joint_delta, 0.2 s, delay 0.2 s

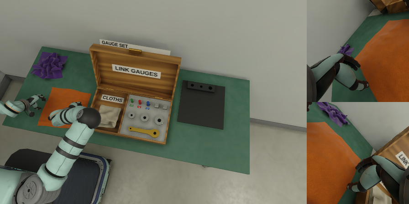R joints 100 45 -114 120 60 -73 139, 444 -99 64, -1 1 -100, 100 1 -1, 44, tips 13 11 105, 18 68 105, 3 68 106. L joints 70 55 -82 123 61 -91 120, 442 133 64, -1 1 -100, -100 0 1, 44, tips 13 -11 104, 18 -68 105, 3 -68 105. Torso joints 296. Base. Camera 196 -626 1107, 35 7 -93, 20 -98 0

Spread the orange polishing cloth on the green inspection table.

R442469495434443522495501t500500500i500500500 L456469489433423557471501t500500500i500500500 B500500500
